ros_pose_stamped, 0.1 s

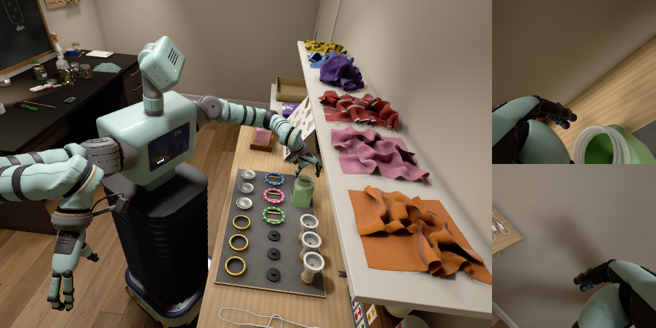R 358 -460 322, 0 0 -100, 50 -87 0, 81, tips 13 -10 103, 18 89 104, 3 90 105. L 502 340 162, 0 0 -100, -70 -71 0, 79, tips 13 7 104, 20 -85 105, 5 -85 105. Base. Camera 759 -533 852, -42 67 -61, 81 58 7
right_pose: {position: {x: 0.3579, y: -0.4603, z: 0.3215}, orientation: {x: -0.966, y: -0.259, z: 0.000, w: 0.000}}
right_gripper: {position: 0.0806}
right_thumb: {thumb_x: 0.0126, thumb_y: -0.0103, thumb_z: 0.1033}
right_index: {index_x: 0.0178, index_y: 0.0890, index_z: 0.1043}
right_middle: {middle_x: 0.0034, middle_y: 0.0896, middle_z: 0.1053}
left_pose: {position: {x: 0.5022, y: 0.3398, z: 0.1616}, orientation: {x: -0.926, y: 0.378, z: 0.001, w: 0.002}}
left_gripper: {position: 0.0793}
left_thumb: {thumb_x: 0.0128, thumb_y: 0.0068, thumb_z: 0.1040}
left_index: {index_x: 0.0201, index_y: -0.0851, index_z: 0.1054}
left_middle: {middle_x: 0.0054, middle_y: -0.0852, middle_z: 0.1053}
base: {forward: 0.0000, left: 0.0000, turn_left: 0.000}

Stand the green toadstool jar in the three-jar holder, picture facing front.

right_pose: {position: {x: 0.3582, y: -0.4603, z: 0.3213}, orientation: {x: -0.966, y: -0.259, z: 0.000, w: 0.001}}
left_pose: {position: {x: 0.5028, y: 0.3398, z: 0.1577}, orientation: {x: -0.926, y: 0.379, z: 0.001, w: 0.002}}
left_gripper: {position: 0.0797}
left_thumb: {thumb_x: 0.0124, thumb_y: 0.0071, thumb_z: 0.1045}
left_index: {index_x: 0.0201, index_y: -0.0860, index_z: 0.1052}
left_middle: {middle_x: 0.0053, middle_y: -0.0853, middle_z: 0.1053}
